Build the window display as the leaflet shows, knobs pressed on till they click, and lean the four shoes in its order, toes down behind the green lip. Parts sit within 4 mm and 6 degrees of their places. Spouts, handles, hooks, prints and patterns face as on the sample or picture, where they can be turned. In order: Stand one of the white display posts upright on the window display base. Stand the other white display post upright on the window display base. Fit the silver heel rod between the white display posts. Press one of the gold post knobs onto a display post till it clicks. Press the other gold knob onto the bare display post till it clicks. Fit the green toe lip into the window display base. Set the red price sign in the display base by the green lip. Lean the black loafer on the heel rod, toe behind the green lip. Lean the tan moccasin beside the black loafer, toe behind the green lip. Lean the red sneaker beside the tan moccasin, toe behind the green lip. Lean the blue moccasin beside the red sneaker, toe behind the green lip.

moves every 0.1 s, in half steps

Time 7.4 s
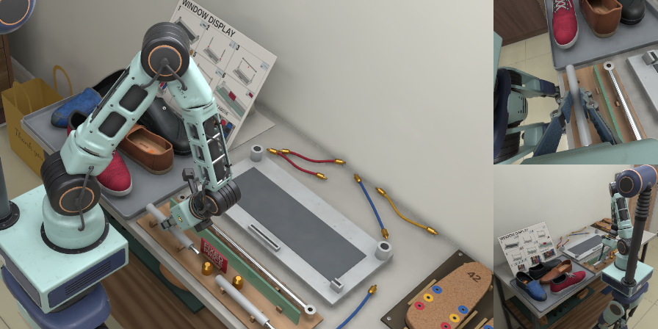C543 R484827543460581543573499568021e478691527

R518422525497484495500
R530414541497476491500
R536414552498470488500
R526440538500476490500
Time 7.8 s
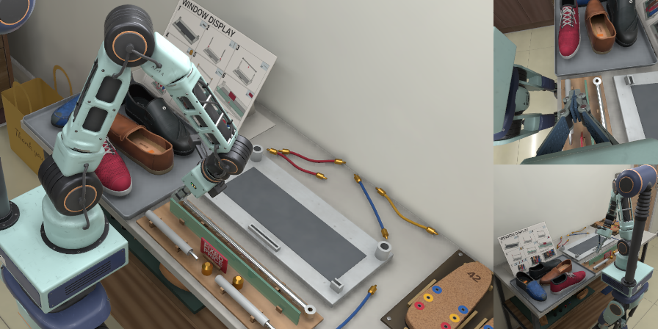C543 R489811549459584536562497578000e461683525

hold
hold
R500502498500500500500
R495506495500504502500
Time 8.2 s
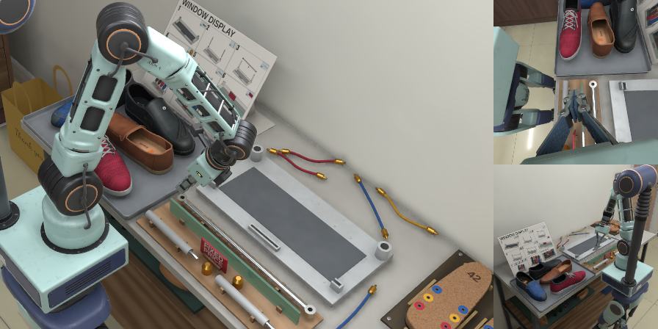C543 R491806552460586532556496583000e459683525

R490516488501508504536
R483532477503514507500
R479544468503518509500
R477548468502518510500
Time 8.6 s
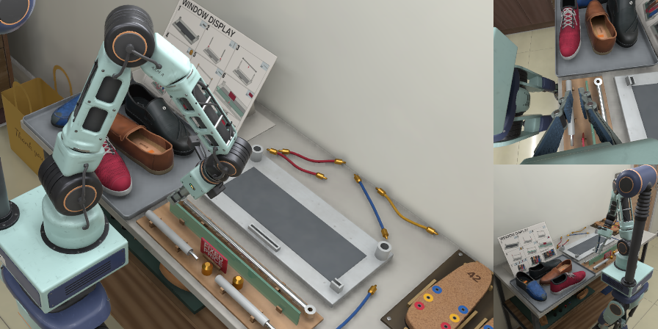C543 R488811549459584537563497578017e464684525

R480548473503516509500
R487540482501510506500
R493532491500506502500
R498520498
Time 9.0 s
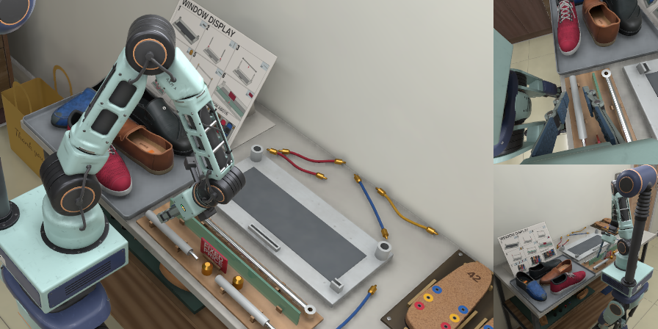C543 R485822544458580542571499571036e473688526

R498510500
hold
R500502500
hold
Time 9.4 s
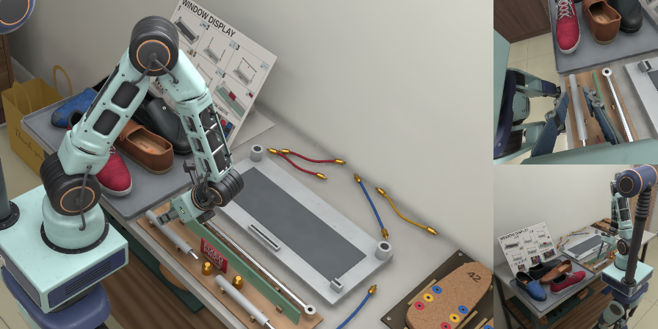C543 R484823543459581542571499570036e474689527

hold
hold
R498504498
R499510496500502502500
R497520495500504502500
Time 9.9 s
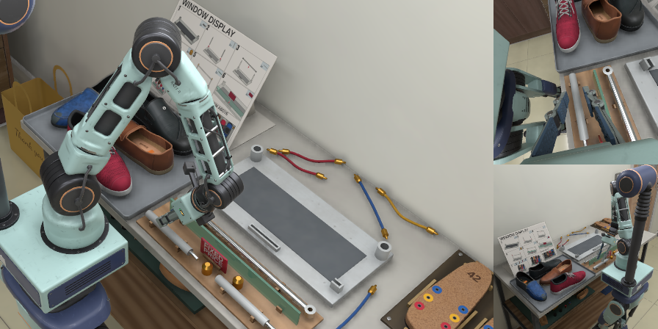C543 R484824543459581542571500570036e476690527

R497528495500504500500
R497534495
R501534496500502500500
R500528498
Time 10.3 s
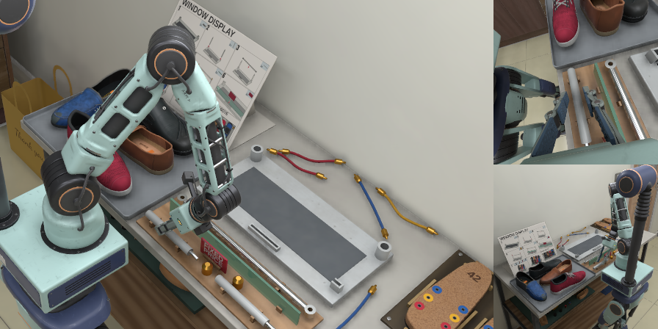C543 R484831542459580543573500569036e482694528

R500522500498502498464
R500514500
R500508500500500500500
hold
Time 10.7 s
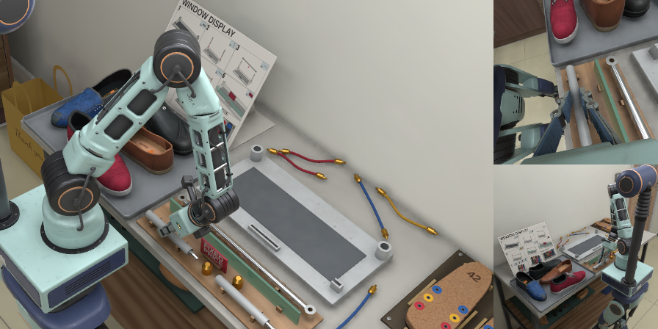C543 R484835542460580544573500568020e485696528

hold
hold
hold
R500492500
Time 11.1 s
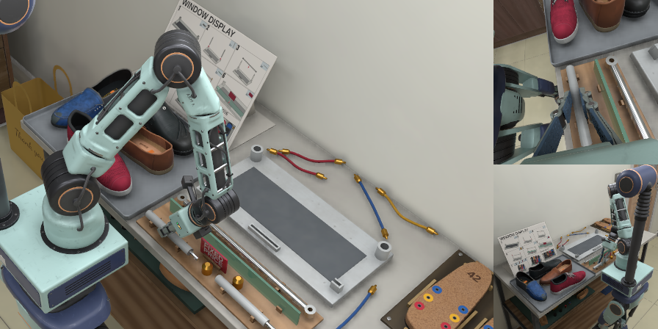C543 R484835542460580543573500568020e485696528

R500482500
R500464502498498498500
R503448505496498497500
R510430516491494491500
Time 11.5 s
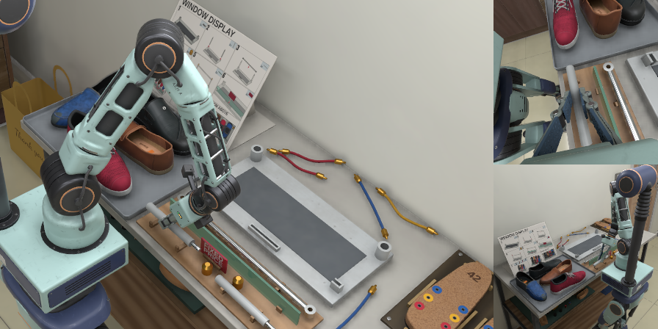C543 R484825543461583541572500569020e477691527

R516420529484490483500
R524416544476484474500
R532416558471480467500
R542416569468478461500
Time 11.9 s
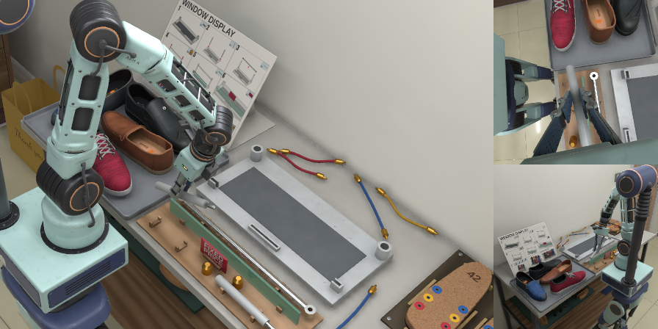C543 R490807553477595519562500578020e449679521

R547422576468476457500
R556434584471476453500
R561450586471476451500
R565466591473476449500
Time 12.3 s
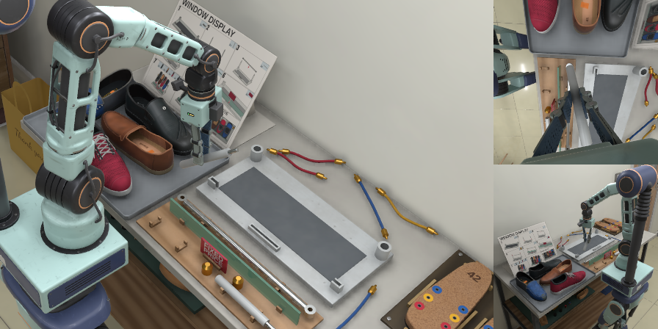C543 R501794569506600496548501587020e442678521

R568478598478476448500
R570494598481478451500
R574508596483478451500
R574520596485478451500
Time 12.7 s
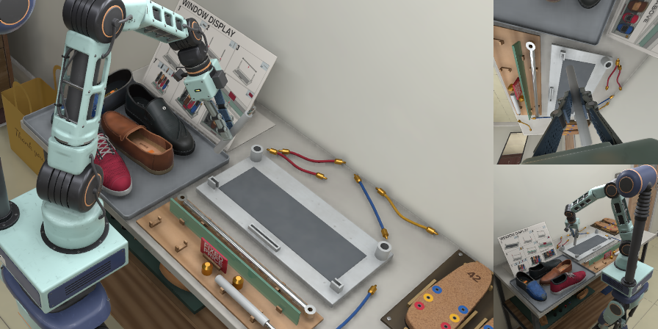C543 R519792593548586484531500595020e445683540

R572526594489478454500
R571530588491480456500
R567534579492482460500
R555536565495484467500
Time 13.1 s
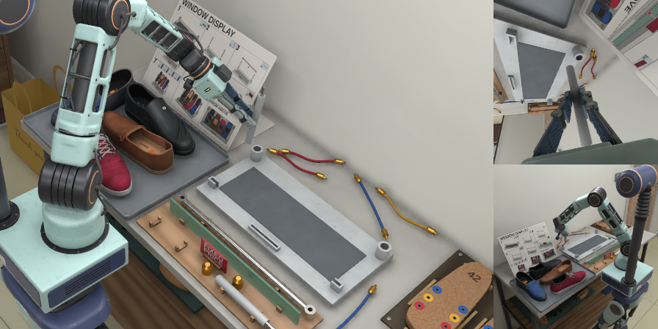C543 R533798613574566487517500599020e445695563

R540532543497488477500
R525528520498494486500
R514524504
R507518495498500498500
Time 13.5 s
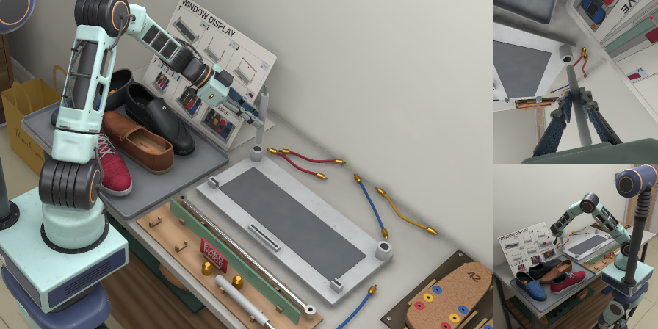C543 R537803619581558490513500599020e443703573

R505510495
hold
R501504496
hold
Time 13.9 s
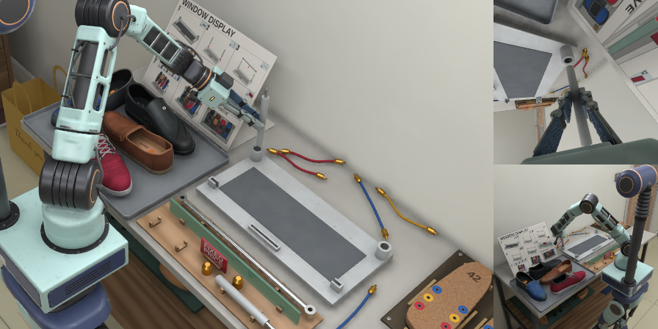C543 R538805618581558490513500599020e443704574

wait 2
R500502500
R498504500
R498508500
R498512500500500502500
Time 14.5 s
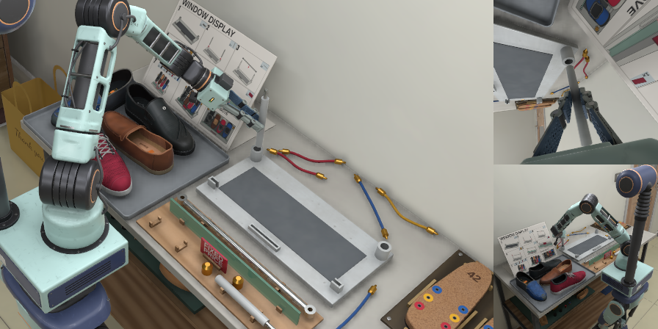C543 R538806618581558490513500599020e443705575

R498516500
R498518500
R498520500
R498522500502500500500
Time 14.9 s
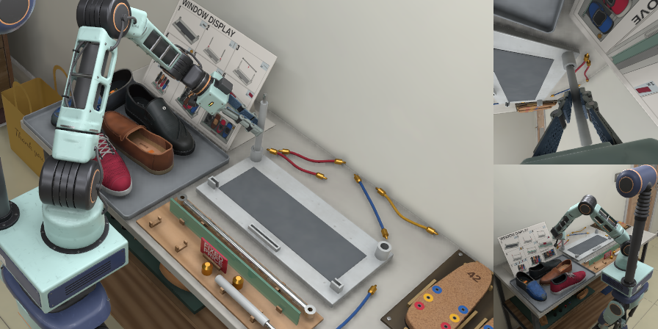C543 R537809618580559490513500599020e443706576

R498526498
R500526500
R500524500
R500520500
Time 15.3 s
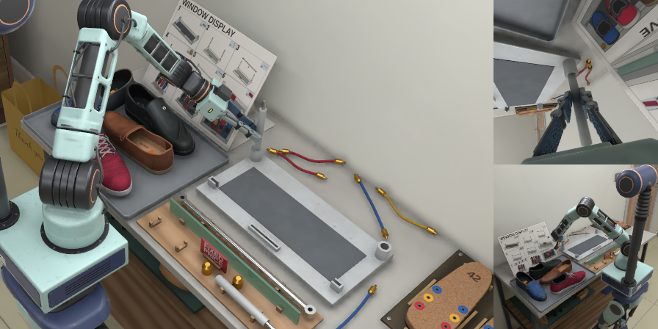C543 R537816618580559490513500599020e443710579

R500514500
R500508500500500500518
R500504500
R500502500
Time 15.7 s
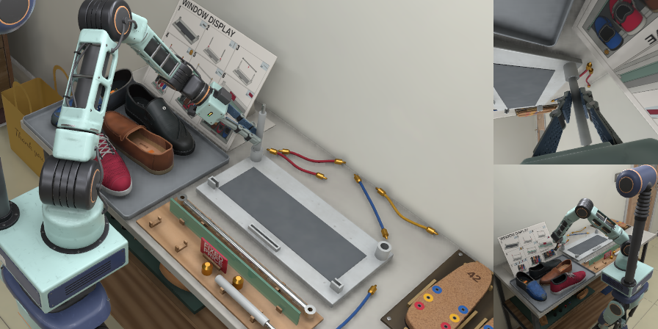C543 R537818618580559490513500599026e443711580

hold
hold
hold
hold
